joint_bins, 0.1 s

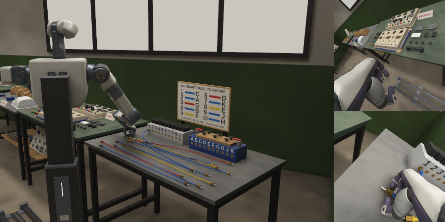R joints 10 32 -24 84 -3 -72 89, 522 -391 -4, 9 5 -100, 49 -87 0, 15, tips 17 26 106, 17 68 107, 7 43 74, -10 40 66, -21 39 59. L joints 89 68 -94 127 54 -69 66, 502 254 317, 0 0 -100, -100 0 0, 15, tips 17 -25 106, 17 -68 107, 6 -44 74, -10 -40 66, -21 -39 60. Torso joints 885. Base. Camera -1789 -329 728, 96 -15 -22, -15 -99 0

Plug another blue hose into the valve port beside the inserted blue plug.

128 128 128 127 128 128 128 22 128 128 128 128 128 128 128 128 128 128 128 128 128 128 128 128 127 128 128 128 128 128 43 128 128 128 128 128 128 128 128 128 128 128 128 128 128 128 128 128 128 128
